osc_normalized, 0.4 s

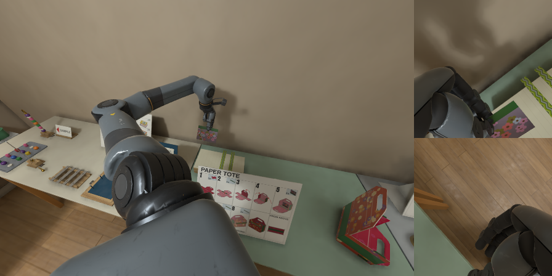R 454 -220 279, 42 62 -66, -26 -62 -75, 28, tips 17 25 124, 26 69 124, 6 69 125, -13 40 67. L 343 597 300, -25 -29 -93, -60 -71 38, 0, tips 16 -39 123, 24 -51 125, 6 -51 124, -14 -43 56. Base. Head 65 43. Camera 86 75 764, 31 66 -68, 91 -42 0

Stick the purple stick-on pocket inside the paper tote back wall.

[-0.208, 0.191, 0.009, 0.268, 0.041, 0.340, 0.42, 0.000, 0.000, 0.000, 0.000, 0.000, 0.000, 0.000, 0.000, 0.000, 0.000, 0.000, 0.000, -0.046, -0.352, 0.217, -0.423, -0.009, 0.129, 1.00, 0.000, 0.000, 0.000, 0.000, 0.000, 0.000, 0.000, 0.000, 0.000, 0.000, 0.000, 0.000, 0.000, 0.000, 0.000, 0.000, 0.000]
